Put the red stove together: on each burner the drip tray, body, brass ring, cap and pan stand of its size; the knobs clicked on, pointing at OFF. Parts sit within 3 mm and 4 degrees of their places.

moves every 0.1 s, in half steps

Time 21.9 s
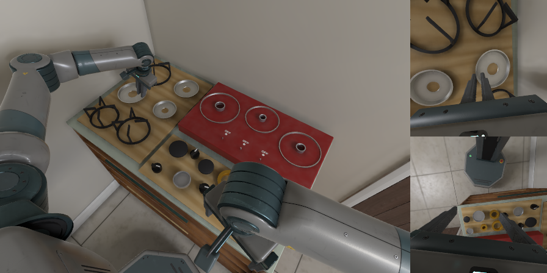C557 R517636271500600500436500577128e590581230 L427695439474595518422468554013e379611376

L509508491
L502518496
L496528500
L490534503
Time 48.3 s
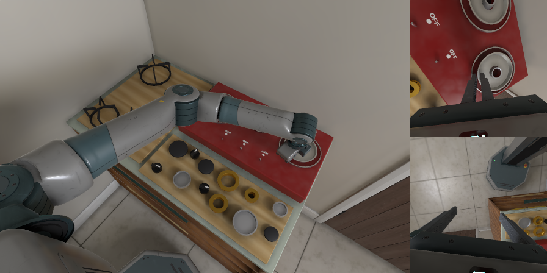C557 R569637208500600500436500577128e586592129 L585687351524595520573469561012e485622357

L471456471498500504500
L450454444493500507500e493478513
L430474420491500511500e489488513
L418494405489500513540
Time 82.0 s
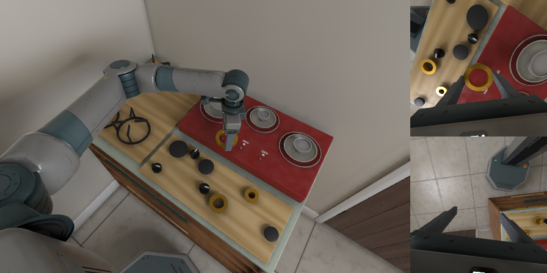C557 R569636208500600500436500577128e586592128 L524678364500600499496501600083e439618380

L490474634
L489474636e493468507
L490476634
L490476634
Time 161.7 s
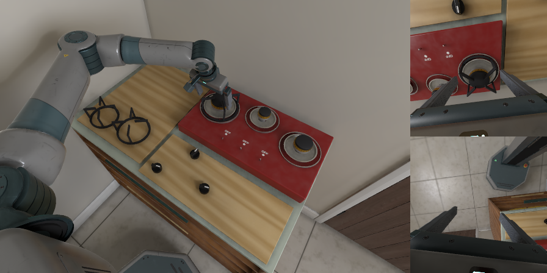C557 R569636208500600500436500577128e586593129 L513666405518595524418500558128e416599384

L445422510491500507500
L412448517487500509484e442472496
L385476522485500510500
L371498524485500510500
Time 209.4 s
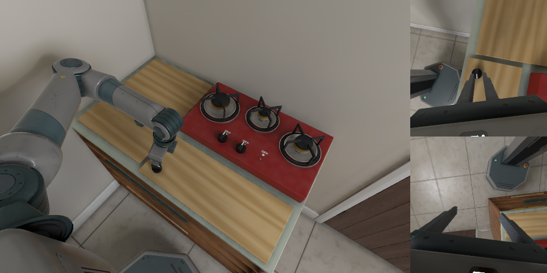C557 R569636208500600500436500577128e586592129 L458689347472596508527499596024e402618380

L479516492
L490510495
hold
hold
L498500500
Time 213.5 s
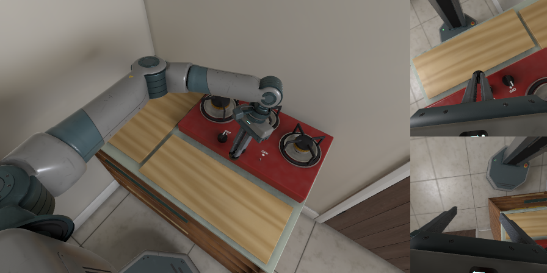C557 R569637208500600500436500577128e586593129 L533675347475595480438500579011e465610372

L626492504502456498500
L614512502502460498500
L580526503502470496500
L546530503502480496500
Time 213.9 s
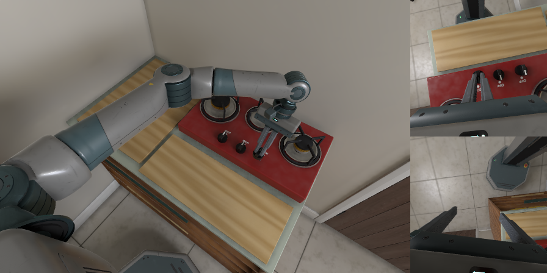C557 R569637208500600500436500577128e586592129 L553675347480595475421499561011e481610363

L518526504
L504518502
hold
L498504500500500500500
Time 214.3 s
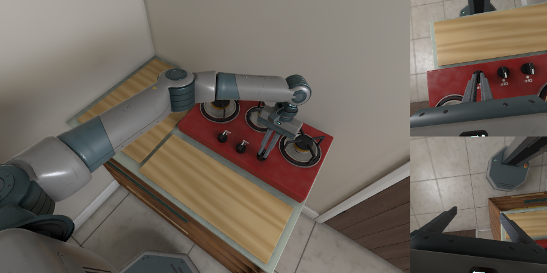C557 R569636208500600500436500577128e586592129 L556679348482595475418500558011e482612362

hold
hold
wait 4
L496496500
hold
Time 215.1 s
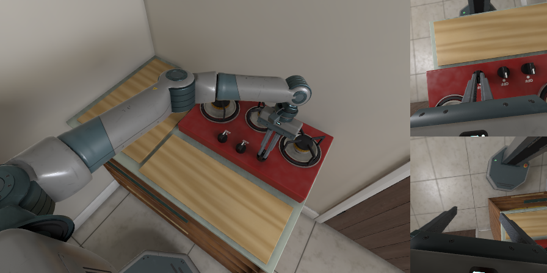C557 R569637208500600500436500577128e586592129 L556679348482595475418500558011e482612361

hold
L496498502
hold
hold
L496510500
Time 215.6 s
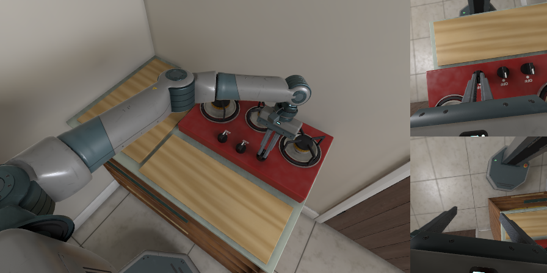C557 R569637208500600500436500577128e586592129 L556679348482595475418500558011e482612362

L494520499
L494530499498498500500
L496530500
L498526500
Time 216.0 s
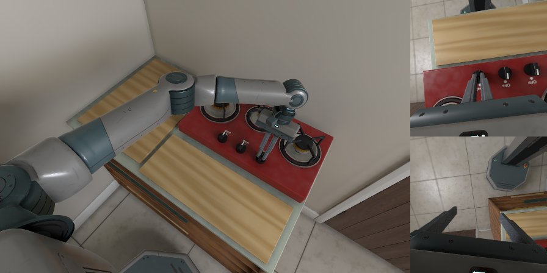C557 R569636208500600500436500577128e586592129 L555684348482595474418500557011e482614361

L496520500
L498510500
hold
hold
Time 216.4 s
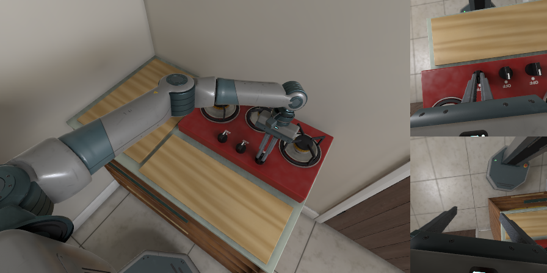C557 R569636208500600500436500577128e586592129 L556685348482595474418500557011e482616361

hold
L496516502
L496522502
L496530502
L496538502
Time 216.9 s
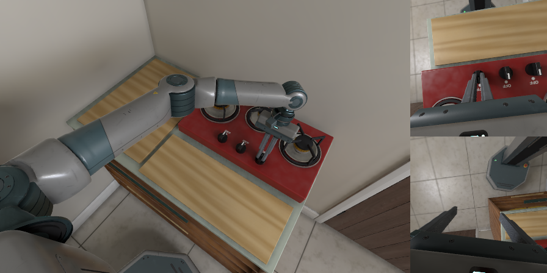C557 R569636208500600500436500577128e586592129 L556685348482595474418501557011e483616360

hold
L496538502
hold
hold
L496526502
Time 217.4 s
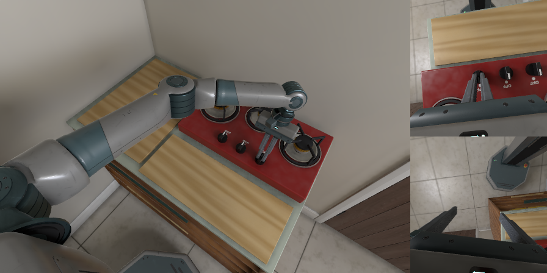C557 R569636207500600500436500577128e587593129 L556685348482595473418501557011e483616360

L496516502
L496506502
L496496502e500490504
L496494502
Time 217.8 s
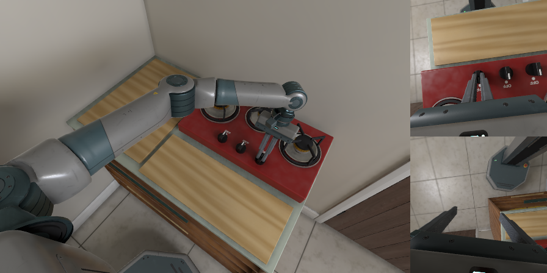C557 R569637208500600500436500577128e587593129 L556685348482595474418500557011e482616361

hold
hold
hold
L496494502500500500510
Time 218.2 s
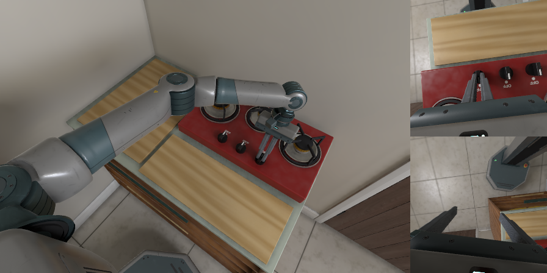C557 R569636208500600500436500577128e586593129 L556685348482595474418500557011e482615361

hold
hold
hold
L498488498
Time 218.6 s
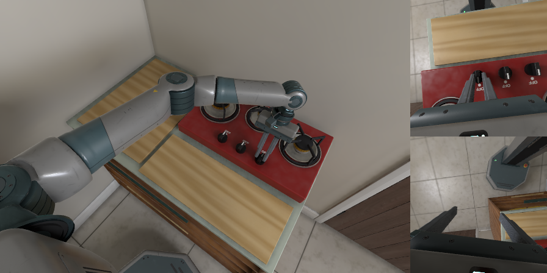C557 R569636208500600500436500577128e586592129 L555685348482595474418500557021e482615361

L498474500
L496444496
L491412491
L486386482
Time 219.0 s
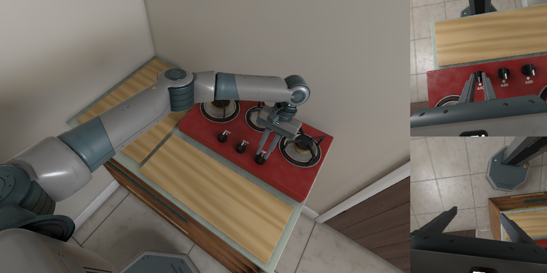C557 R569636208500600500436500577128e586593129 L555677347482595474418500557021e481611362

L480372476
L477380473500502500540e489442513
L478398478500500500540e495440510
L484430482500500500540e497446506
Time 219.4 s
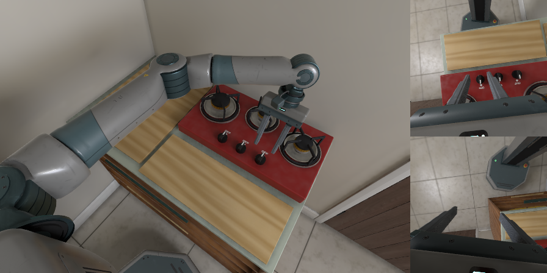C557 R569636208500600500436500577128e586593129 L552657343483595475418501557061e479601365

L489462489500500500540e500464502
L492488495500500500540e502482500
L494498497498500500527e502494500
hold
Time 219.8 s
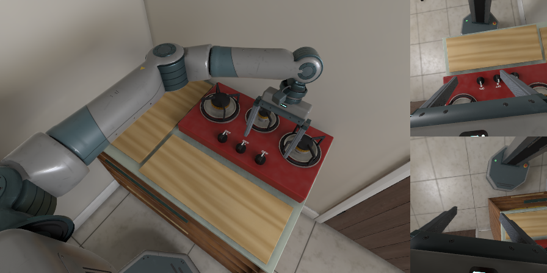C557 R569637208500600500436500577128e586593129 L551652342483595475418500557128e478596366

hold
hold
hold
L498498500
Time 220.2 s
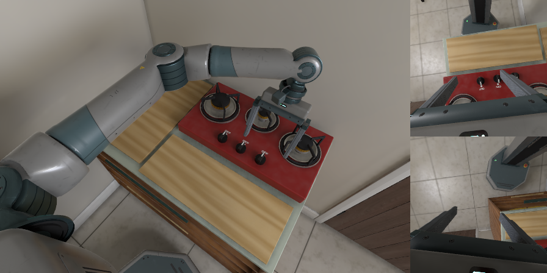C557 R569636208500600500436500577128e586592129 L551652342483595474418501557128e478596366

hold
hold
hold
hold
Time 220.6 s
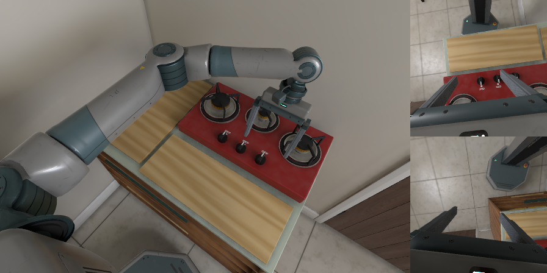C557 R569636208500600500436500577128e586592129 L551652342483595474418501557128e478596366

done
